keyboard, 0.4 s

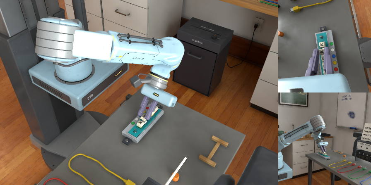R 11 651 592, -39 74 -55, -81 0 58, 15. Camera 1529, 0 69 72, 100 0 0

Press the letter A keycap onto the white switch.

> d1 f4 x7
